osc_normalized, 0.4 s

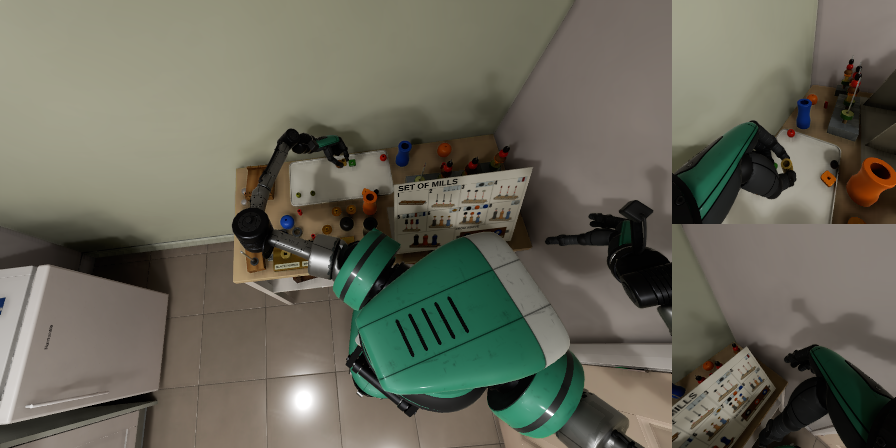R 328 -108 439, 16 52 -84, 87 -47 -13, 96, tips 15 -12 123, 21 106 124, 4 106 125, -13 107 122, -28 104 102. L 348 519 133, 2 -55 -83, -100 5 -6, 5, tips 15 -31 124, 16 -59 126, 7 -44 68, -10 -41 61, -22 -40 55. Base. Camera -104 110 1070, 24 28 -93, 59 -80 -9

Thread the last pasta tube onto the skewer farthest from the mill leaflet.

[0.000, 0.000, 0.000, 0.000, 0.000, 0.000, -1.00, 0.000, 0.000, 0.000, 0.000, 0.000, 0.000, 0.000, 0.000, 0.000, 0.000, 0.000, 0.000, 0.000, 0.000, 0.000, 0.250, -0.497, 0.244, 0.030, -0.038, -0.201, 1.00, 0.000, 0.000, 0.000, 0.000, 0.000, 0.000, 0.000, 0.000, 0.000, 0.000, 0.000, 0.000, 0.000, 0.000, 0.000, 0.000, 0.000, 0.000]
